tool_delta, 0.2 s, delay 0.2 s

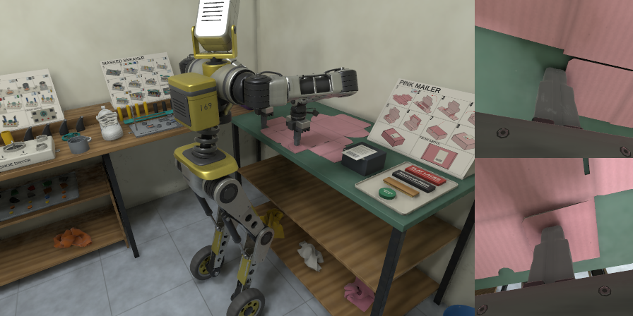R 240 619 1236, 0 100 0, 49 0 -87, 0. L 106 630 1473, 0 100 0, 49 0 -87, 0. Base. Camera 642, -3 48 87, 100 6 0

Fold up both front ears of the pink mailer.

R501499509500500500500 L500506499500500500500 B500500500
